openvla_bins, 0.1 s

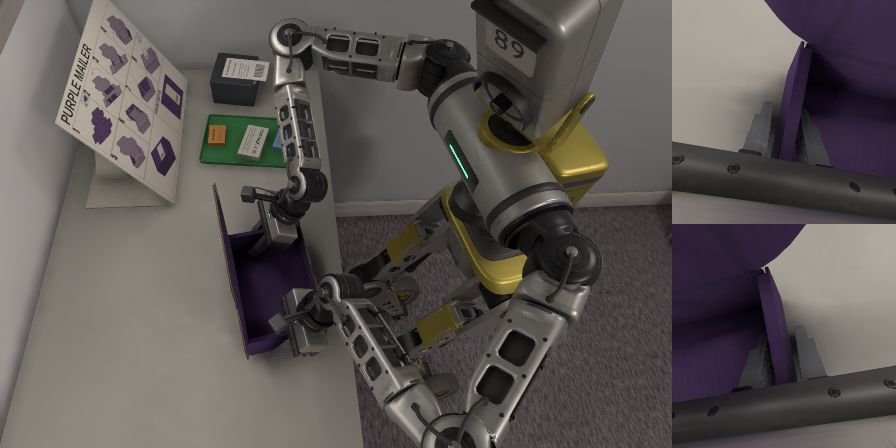R -177 44 993, -59 55 59, -27 -82 50, 24. L -114 228 879, -59 56 59, -27 -82 50, 24. Base. Camera 892, 8 -54 -84

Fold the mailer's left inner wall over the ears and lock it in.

128 127 127 128 129 127 56 128 127 127 128 128 128 56 128 128 128
